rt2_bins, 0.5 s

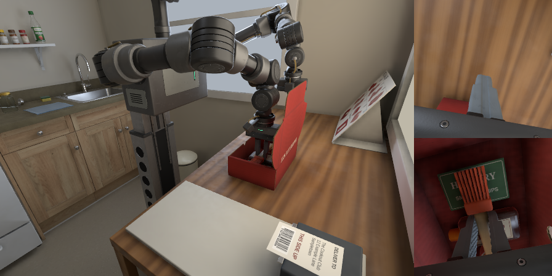R 499 -18 53, -1 0 -100, -100 1 1, 17. L 510 264 162, 0 11 -99, 100 0 0, 0. Base. Camera 733 -659 431, -54 73 -42, 81 58 -5

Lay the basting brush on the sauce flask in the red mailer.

0 128 128 122 128 128 128 175 128 128 128 128 128 128 255 128 128 128
